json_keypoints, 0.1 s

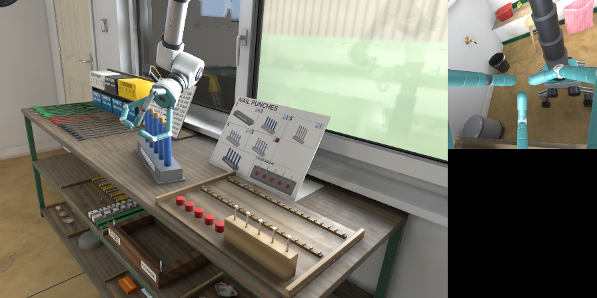R -10 -443 260, -31 82 -48, 64 -20 -75, 21, tips 0 -17 167, 15 8 167, -15 8 167. Base. Camera -739 -121 509, 71 -62 -34, -64 -76 4
{"arm": {"points": [27.1, -541.6, 318.1, -23.6, -439.4, 275.6, 2.8, -447.6, 244.6], "thumb": [0.0, -17.0, 167.3], "index": [15.0, 8.5, 167.4], "middle": [-15.1, 8.4, 167.3]}, "base": [0.0, 0.0, 0.000]}

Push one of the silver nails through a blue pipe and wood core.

{"arm": {"points": [-37.7, -560.6, 313.9, -119.1, -474.2, 286.7, -100.1, -478.1, 249.6], "thumb": [0.0, -16.8, 167.2], "index": [14.7, 8.3, 167.5], "middle": [-14.7, 8.9, 167.4]}, "base": [-0.1, 0.0, 0.000]}
